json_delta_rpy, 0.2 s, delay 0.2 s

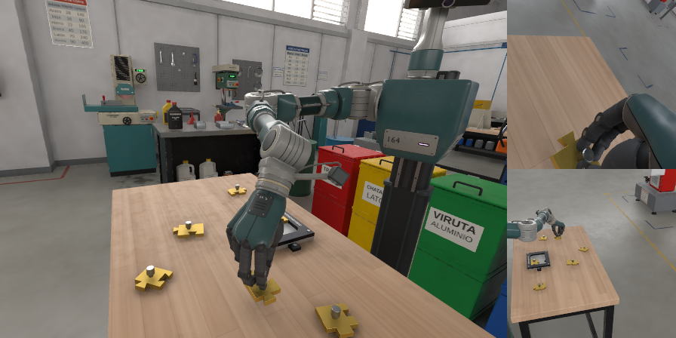R 654 -14 67, 0 1 -100, 96 29 1, 6, tips 15 36 124, 25 57 126, 6 56 124, -10 42 56, -22 42 51. Base. Camera 907 217 362, -66 -68 -31, -73 69 4

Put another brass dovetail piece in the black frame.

{"arm": {"position": {"x": -15.4, "y": -8.2, "z": 2.3}, "rotation": {"roll": 0.1, "pitch": 0.1, "yaw": -12.3}, "grip": 0.00}}
